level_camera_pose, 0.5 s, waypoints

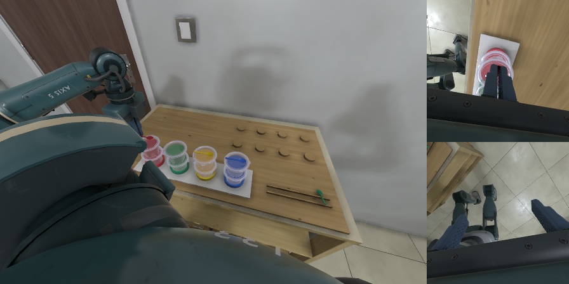R 366 129 -93, 0 100 0, 71 0 -71, 110. L -245 316 378, -2 100 0, 26 0 97, 4. Base. Head 45 43. Camera 466, 0 68 73, 100 0 0
R591532227500600500571500429110 L439579344498600500526500597004 B500500500 E500500

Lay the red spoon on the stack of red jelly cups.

L439583345498600500526500596005
